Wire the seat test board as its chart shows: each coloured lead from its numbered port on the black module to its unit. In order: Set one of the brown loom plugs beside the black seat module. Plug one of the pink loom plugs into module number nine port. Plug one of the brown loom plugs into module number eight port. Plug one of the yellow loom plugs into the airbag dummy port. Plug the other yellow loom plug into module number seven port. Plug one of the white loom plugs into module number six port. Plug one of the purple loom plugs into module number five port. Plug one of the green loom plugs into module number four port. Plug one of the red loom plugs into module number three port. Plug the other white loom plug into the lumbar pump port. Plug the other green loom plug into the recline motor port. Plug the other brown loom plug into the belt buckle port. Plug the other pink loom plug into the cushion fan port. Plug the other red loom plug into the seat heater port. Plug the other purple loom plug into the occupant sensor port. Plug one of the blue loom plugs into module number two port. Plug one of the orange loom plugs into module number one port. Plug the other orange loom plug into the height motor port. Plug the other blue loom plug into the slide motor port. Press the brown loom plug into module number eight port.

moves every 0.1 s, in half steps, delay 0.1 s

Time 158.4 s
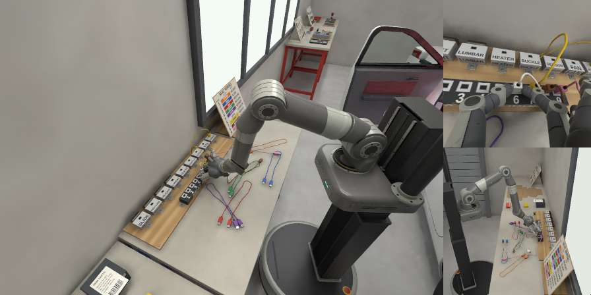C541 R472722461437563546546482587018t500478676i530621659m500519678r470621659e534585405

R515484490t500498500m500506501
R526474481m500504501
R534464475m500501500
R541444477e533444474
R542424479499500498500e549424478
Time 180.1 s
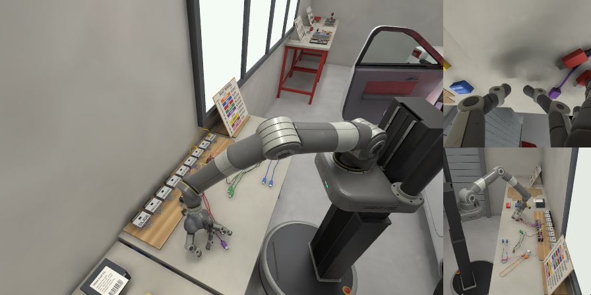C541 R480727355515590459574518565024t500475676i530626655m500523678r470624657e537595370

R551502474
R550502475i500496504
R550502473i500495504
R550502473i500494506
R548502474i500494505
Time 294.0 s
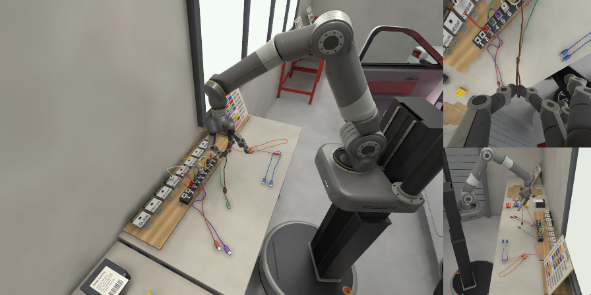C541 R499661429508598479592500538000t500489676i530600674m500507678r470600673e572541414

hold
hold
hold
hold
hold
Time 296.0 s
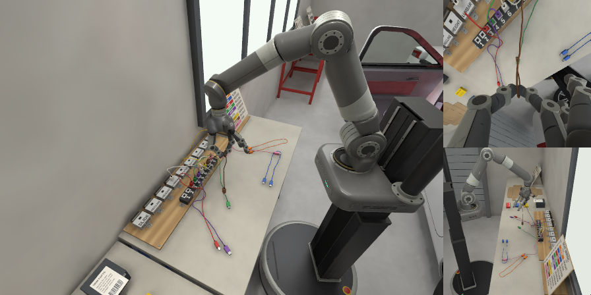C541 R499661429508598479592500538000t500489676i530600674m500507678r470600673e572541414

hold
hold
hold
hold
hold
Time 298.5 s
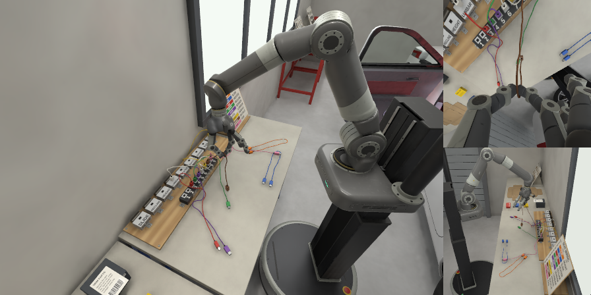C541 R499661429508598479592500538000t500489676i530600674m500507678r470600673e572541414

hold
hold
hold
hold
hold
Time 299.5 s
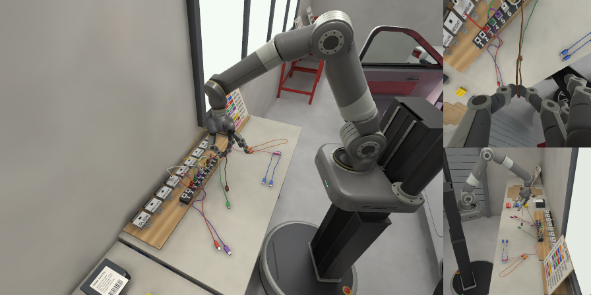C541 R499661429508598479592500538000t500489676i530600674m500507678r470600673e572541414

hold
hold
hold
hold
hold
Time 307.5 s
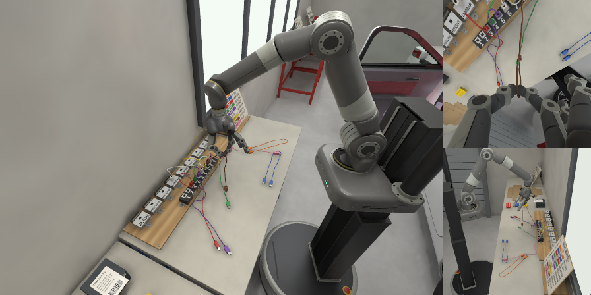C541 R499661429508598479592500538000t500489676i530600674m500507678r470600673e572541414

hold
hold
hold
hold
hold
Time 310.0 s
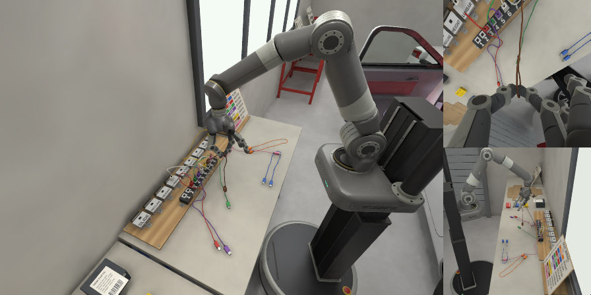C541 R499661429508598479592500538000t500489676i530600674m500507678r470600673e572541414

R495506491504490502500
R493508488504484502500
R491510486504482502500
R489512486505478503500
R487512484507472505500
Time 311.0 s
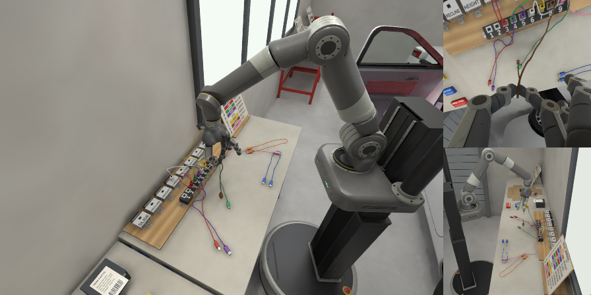C541 R493667423508599491570501572000t500489676i530600674m500507679r470600673e568544410

R494512489503474503500
R493518488501478502500
R493524488501482502500
R494526487500490500500
R495528481
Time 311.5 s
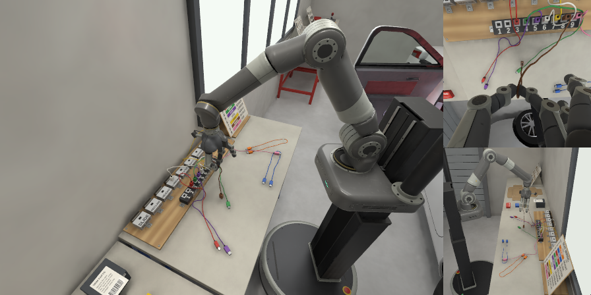C541 R492672420508600495553500585000t500489676i530600674m500507679r470600673e566545410

R493530475r500501500
R490536469t500503499i500504498m500494498r500504498
R490544462501504502500i500506497r500506497
R487552459501510502500i500507496r500507496
R483562457498516501500i500506496m500493497r500506497
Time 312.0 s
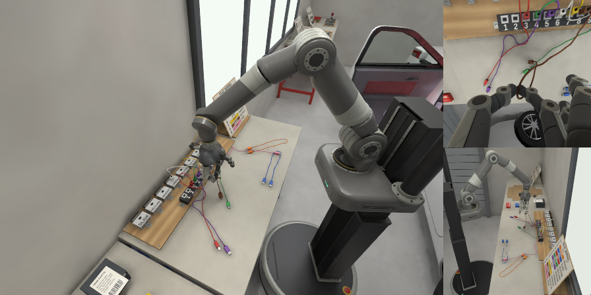C541 R489683411508600495555500584000t500488676i530604672m500507679r470604671e560550407

R480568457498522501500r500504498
R480558470500524500500t500504498e466536489
R481546479499522498500t500505498i500500501m500492496r500499500
R481540487497520500500i500497502m500491496r500497502
R480542488498520501500t500506498i500495503m500490496r500495503
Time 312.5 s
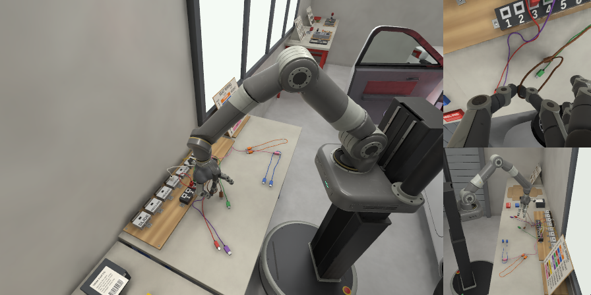C541 R484697403508599493569500572000t500489676i530609668m500507679r470609669e549560403

R476540489498522501500i500496502r500495503
R474540490497522500500i500495502r500495503
R472540494497522500500i500496502r500496502
R473540496497522500500
R475538497498522501500i500498501r500498501
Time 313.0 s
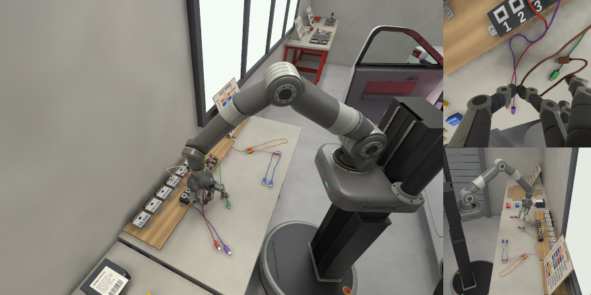C541 R477710400507599489584500555000t500489676i530602673m500507679r470602673e542570401

R476536499498522501500
R476534499497522500500
R474536500497522500500
R476538502500526500500
R480536504501528502500
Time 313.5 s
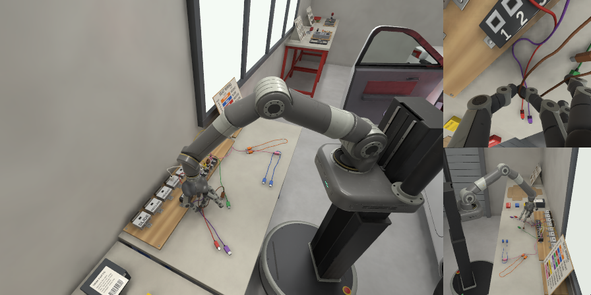C541 R470720400506599486593500537000t500489676i530600673m500507679r470600674e535581401

R487526503500520503500
R494514502500512503500
R498506501500506500500t500501499i500506497m500496497r500506497
Rt500493499i500517490m500507498r500516490
Rt500488500i500517489m500514499r500516490
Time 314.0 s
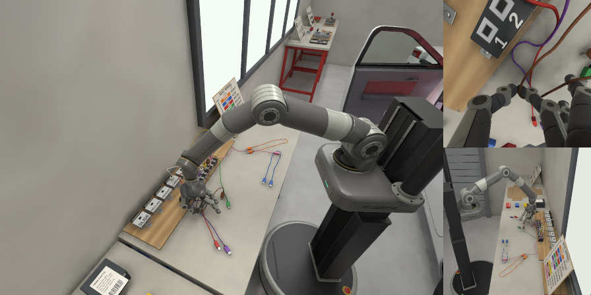C541 R467726400503599485598500521000t500488676i530603672m500508679r470603672e533587400

Rt500488500i500516489m500515500r500516489
Ri500511491m500514500r500512490
Rm500509500r500508493
Rm500506500
R500498500i500504496
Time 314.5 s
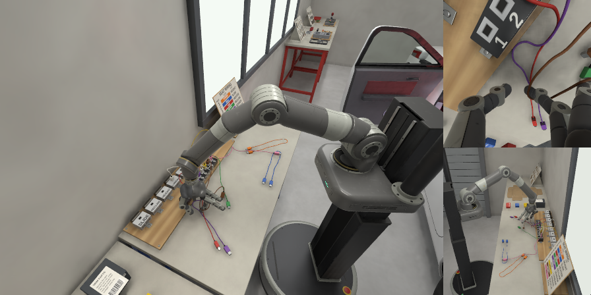C541 R467726400503599485598500521026t500476676i530621660m500526678r470624658e533587400

R500488500i500505496m500499500
R500476500m500496500
R500460500
R502452499i500501499m500496500
R500456500m500498500
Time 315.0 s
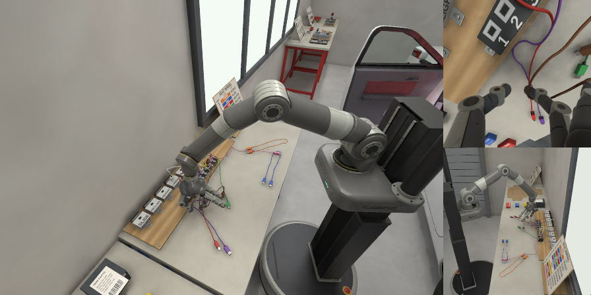C541 R467719400503599485598500521025t500476676i530625657m500524678r470625657e535583399

R501468502
R498482501
R500496500
hold
hold
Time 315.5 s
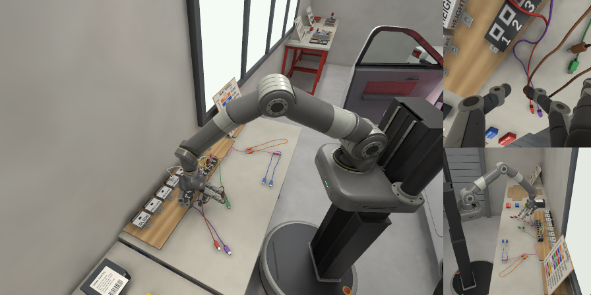C541 R467713400503599485598500521024t500476676i530625657m500523678r470625657e537578399

R504498492500498500500
R509498485500494500500
R513498474500490500500e506490498
R515498467500488500500
R516500466500488500500
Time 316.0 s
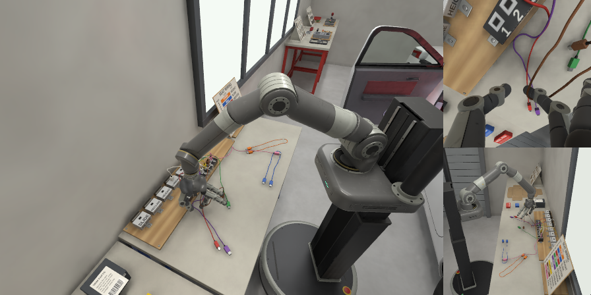C541 R469713396504599485596500527024t500476676i530625657m500523678r470625657e538577398

R518504462500486500500
R517508463500486500500
R516512466500486500500
R516516466500488500500
R516520466500488500500
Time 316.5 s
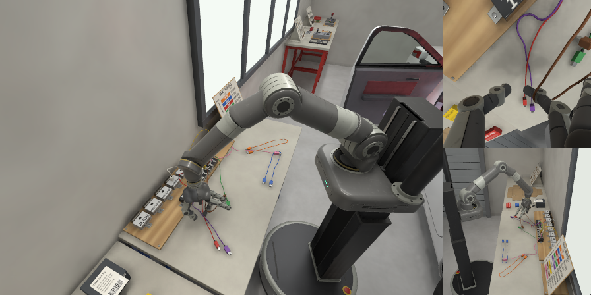C541 R473715387505599486592500538024t500476676i530625657m500523678r470625657e539576394

R514522470500486500500
R514524473500486500500m500499501
R512526477500488500500
R509526482500490500500
R507520489500494500500m500498500
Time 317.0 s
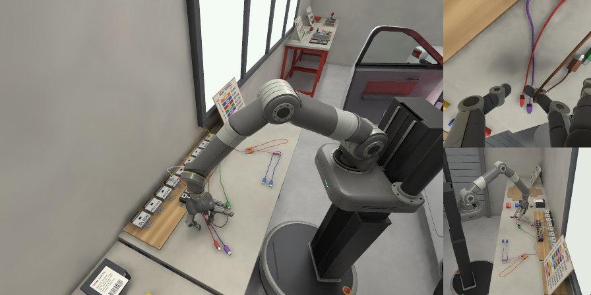C541 R478722379507599487586500551024t500476676i530625657m500523679r470625657e538579391

R506514495500496500500m500498499
R503506497
hold
hold
hold
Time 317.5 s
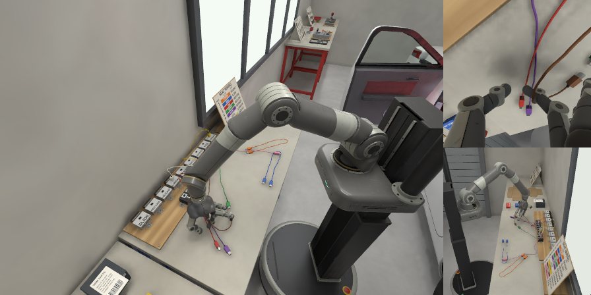C541 R479725378508599487585500553022t500476676i530625657m500521678r470625657e537581390

Rm500501500
R503506503t500492500m500509500
R509518508t500487500m500517500
R516524510m500517499
R516522510t500492500m500509500
R516516510m500501500
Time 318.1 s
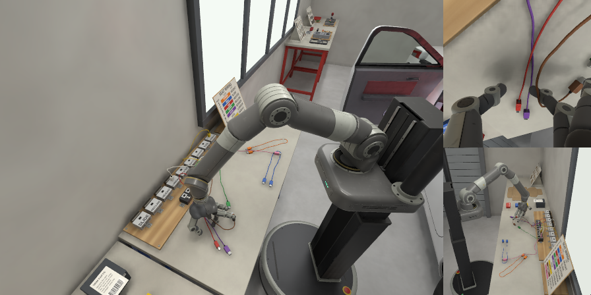C541 R480728379508599487585500553045t500466676i530625657m500535678r470625657e536582391

R516508510
R515500509
R512492506
R509484505
R508476507
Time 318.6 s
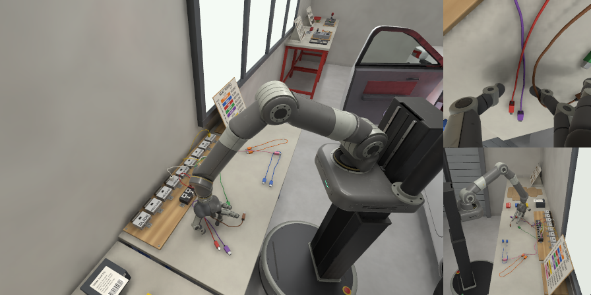C541 R485729382508599487585501553050t500463676i530625657m500536678r470625657e537580392

R508466507
R507456505
R504448502t500509500m500492500
R504446502t500512500m500488500e523462507
R504450502t500512500m500488500
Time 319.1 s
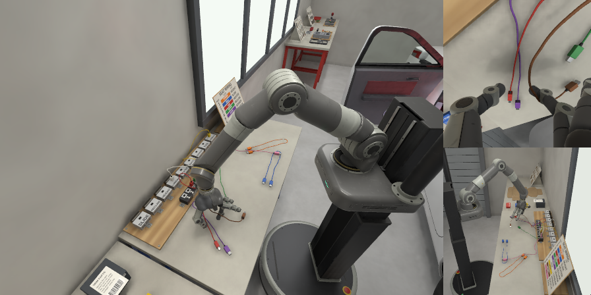C541 R486717383507599487585501553043t500466676i530625657m500532678r470625657e541572393

R503462503t500503499i500499501m500496499r500499501
R501476502t500506498i500495504m500493498r500493506
R500490500t500502500i500499500m500498500r500500501
Rt500504499i500498501m500494499r500498502
Rt500504499i500492506m500495499r500493505
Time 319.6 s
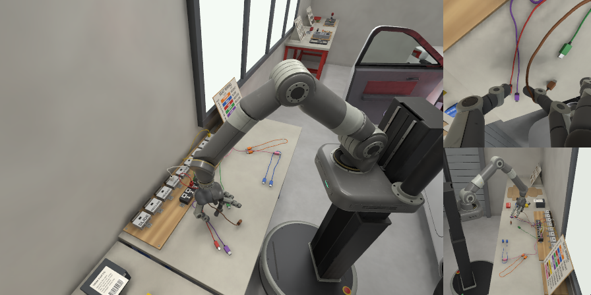C541 R487710383507599487585501553023t500475675i530621659m500522677r470622660e546566394

Rt500500501i500503498m500499500r500502498
Rt500499501m500503501
hold
Rr500503497
hold
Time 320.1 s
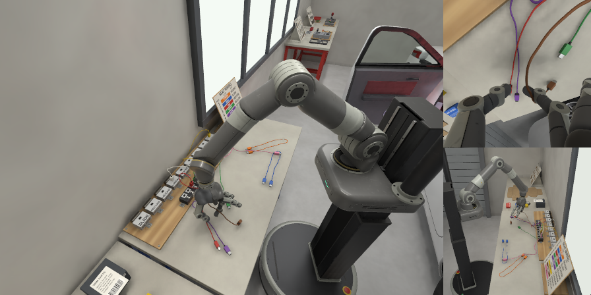C541 R487710383508599487585500553022t500476676i530624657m500521677r470623658e545566394

hold
R499510498507498489500
R499520498514496479500
R496526495519494472500
R497528497520494471500
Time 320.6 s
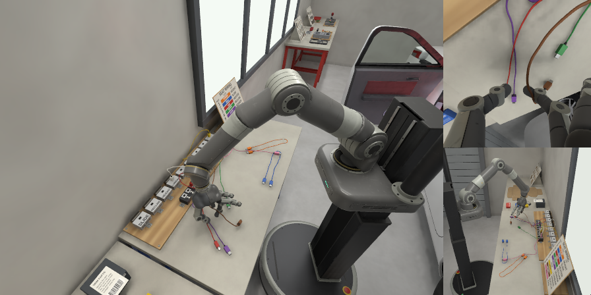C541 R487713383518598494583488554023t500476676i530625657m500522678r470624657e543571390

R499530498520494471500
R499532498519496469500
R497532497520496468500
R499532496520494471500
R499526498517494476500
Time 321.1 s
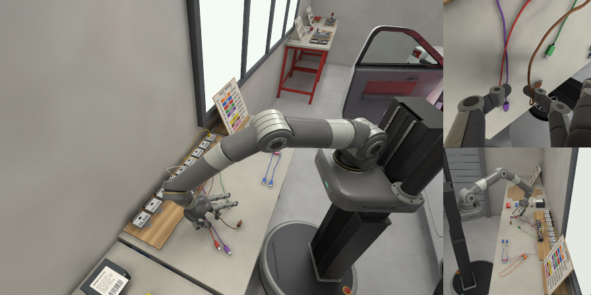C541 R487720383544589511573457553023t500476676i530625657m500522678r470624657e533596379

R500520500512496480500
R500512500507498489500
hold
R503500500500500500500
R503500500
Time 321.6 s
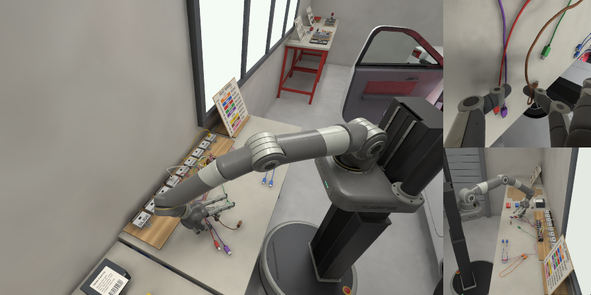C541 R487724383555580521565442550023t500476676i530625657m500522678r470624657e530614377

hold
hold
hold
hold
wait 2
R504482505500500497500
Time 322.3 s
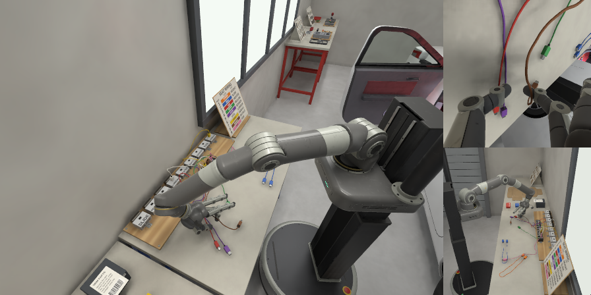C541 R487724383555580521564442550023t500476676i530625657m500522678r470624657e530614377

R506462508503500495500
R510448510505498493500
R513442510505498493500
R516440513505500493500
R514444514504500492500
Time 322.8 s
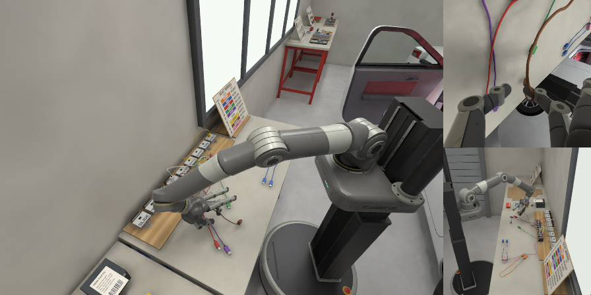C541 R489714385558578524562438549023t500476676i530625657m500522678r470624657e532607376

R512454511504498492500
R509468508503498495500
R504484505
R501494502
hold
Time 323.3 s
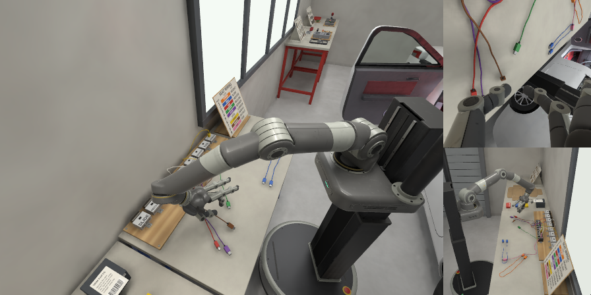C541 R492703387561574526559435548023t500476676i530625657m500522678r470624657e534600375

hold
hold
hold
R507502518496504501500
R515504537488508504500
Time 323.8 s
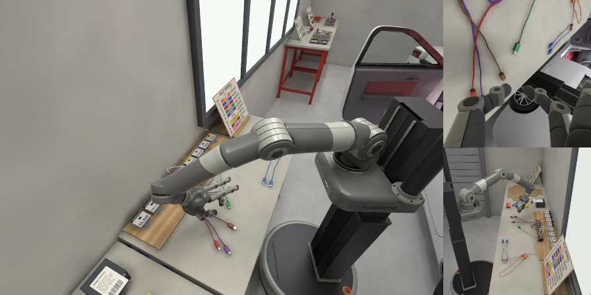C541 R492703388562574526559435548023t500476676i530625657m500522678r470624657e534600375

R521506555475514510500e503434564
R526506564463520517500
R527504568458526521500
R529504567457526520500
R527510565458524518500
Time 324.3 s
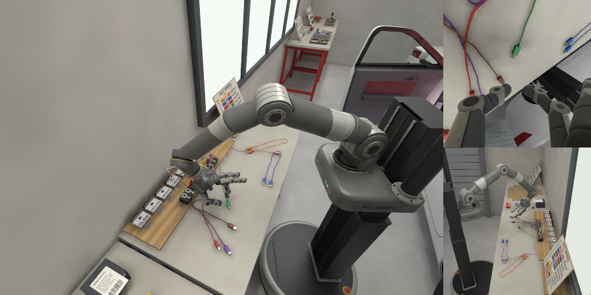C541 R499705403553585492575458552023t500476676i530625657m500522678r470624657e535583394

R526516567458526518500
R525526562457526520500
R523536554458524518500
R516546536464520516500
R507552515473516511500
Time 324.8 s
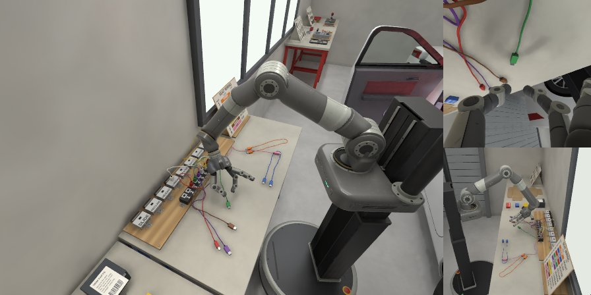C541 R505712418531580449590492543023t500476676i530625657m500522678r470624657e539578426

R503544503485510507500
R500532500
R500516500
hold
hold
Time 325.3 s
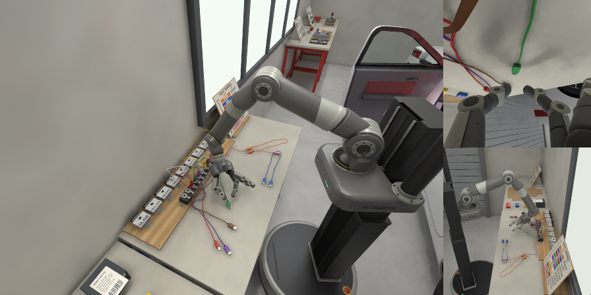C541 R505721419524576440593500538023t500476676i530625657m500522678r470624657e538586437

hold
hold
R500514500
R501526502
R501534502
R498538501500498500500
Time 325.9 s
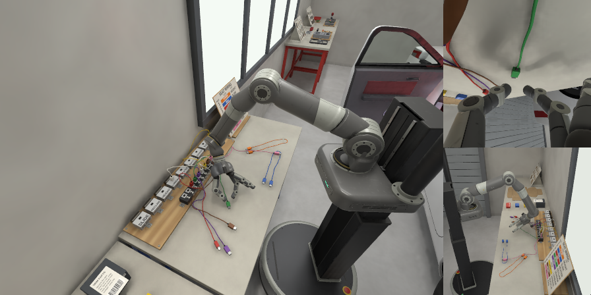C541 R506725419525576440593500538023t500476676i530625657m500522678r470624657e537589437

R500536500
R500530500
R500522500
R500514500
hold
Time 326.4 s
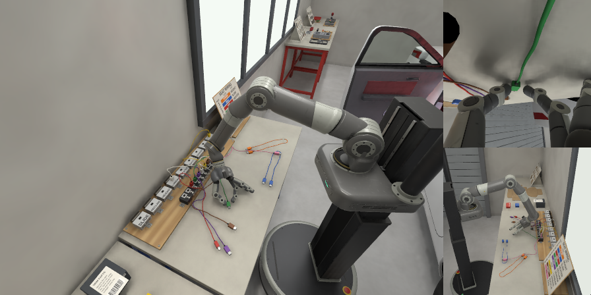C541 R505733419525576440592500539023t500476676i530625657m500522678r470624657e535596438

R500502500
hold
Rt500504500m500497500
Rm500496500
Rt500505500
Rt500505500m500496500
Rt500505500m500496500
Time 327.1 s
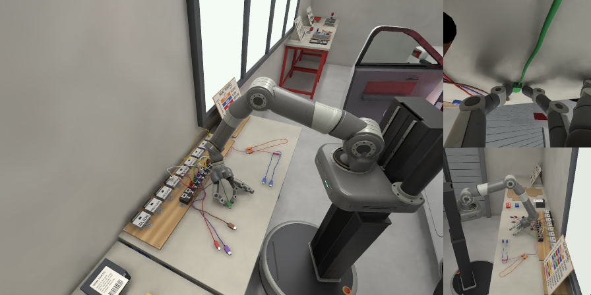C541 R505733419525576440592500539018t500479676i530625657m500519678r470624657e535597438

Rt500502499m500497499r500500501
R503502500t500507497i500497503m500489496r500498502
Rt500511495i500493506m500482492r500493506
Rt500513495i500492507m500481492r500491508
Rt500514495i500492507r500491507
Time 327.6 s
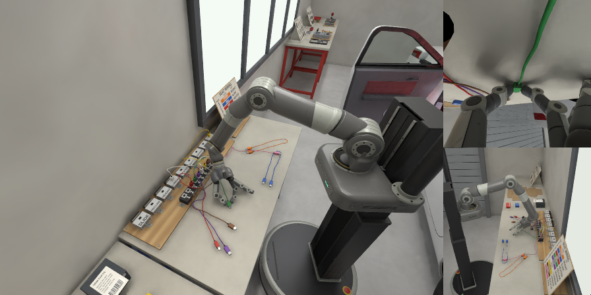C541 R505733419525576440592500539013t500481676i530624658m500517677r470620661e535597438

Ri500492506r500494504
Rt500513495i500490508r500494504
Rm500482493r500494504
R499498498i500492506r500493504
R499476498i500490507e510480510
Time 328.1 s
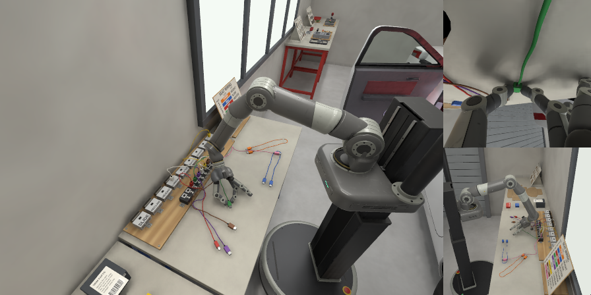C541 R506733419526576441592499539012t500481676i530620661m500517677r470610669e535597438

R498450501498500504500i500490507
R499424514499492514500t500511496i500492505m500485494r500496502
R493406526499480524500t500507497i500492505m500491497r500495503
R489410540501472533500t500506498i500492505m500492498
R486422550501466540500t500508497i500494504m500490496
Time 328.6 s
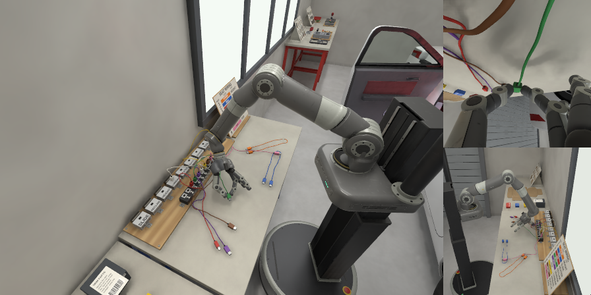C541 R504718422522579442589509545013t500481676i530606671m500517677r470601674e541582439

R484430554503462542500t500509497i500496502m500487495r500499500
R484432557506460542500t500510496i500499500m500485494r500500499
R484434557507460541500t500512495m500483493
R481434556506460539500t500513495i500499500m500481493r500498501
R479432553507460538500i500497501r500497501
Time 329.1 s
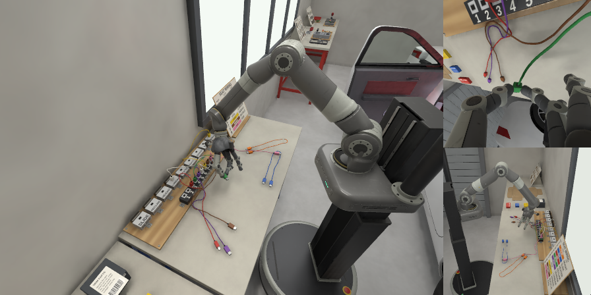C541 R500699436509586450561535571013t500481676i530600674m500517677r470598675e555564443

R476432553512460537500i500496502
R473432550513460538500i500496502
R472432548515458537500
R469432548516458536500
R467432545516458533500
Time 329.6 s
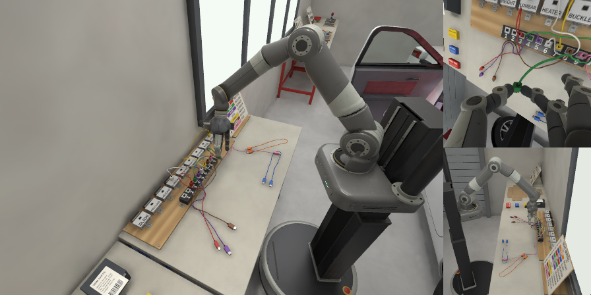C541 R493679453492592462508539592012t500481675i530596676m500517677r470595676e568554445

R467432545519458533500e539478507
R467432545521460532500
R467430545522460531500
R466432543524458530500
R469440538521462526500
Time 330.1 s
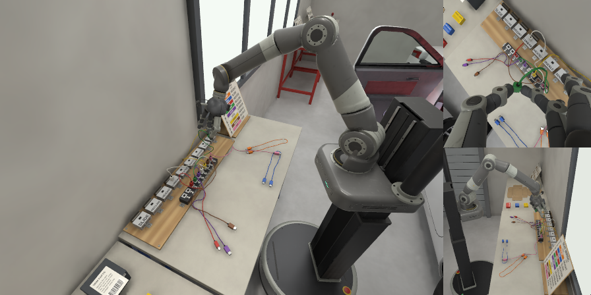C541 R484661464477593472465519592012t500481675i530595676m500517677r470595676e578548446

R476450534520470522500
R483464527515478516500
R489474514509486511500
R493488508505494506500
Rt500511496i500499500m500485494r500499501
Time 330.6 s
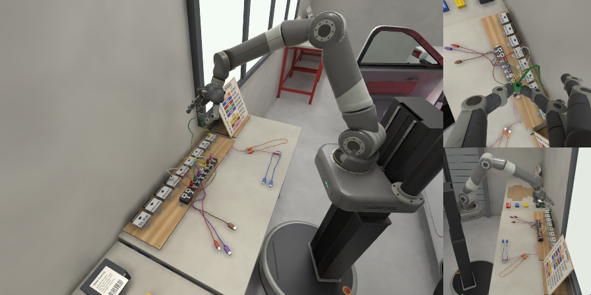C541 R477647474465592480437493578012t500481675i530595676m500517677r470595676e582545446

Rt500507498i500498500m500491497
Rt500505498i500499500m500493497
hold
hold
hold
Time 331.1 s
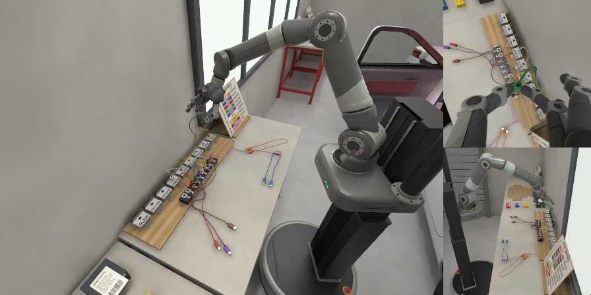C541 R476646474464591481436491577014t500481676i530594676m500517677r470594677e583545446

hold
hold
hold
R499500496
R488506482498504504500
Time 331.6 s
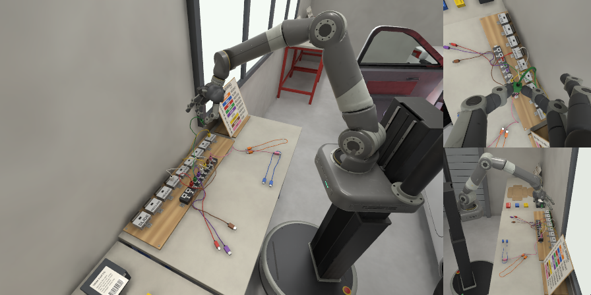C541 R476647474464591481436491577014t500481676i530594676m500518677r470594677e583545446

R474514462495510509500
R458524436493516516500
R445532416492522522500t500506498m500491497
R439536408492526522500t500508497i500501500m500489496r500501499
R437538407492528522500t500509496m500487495
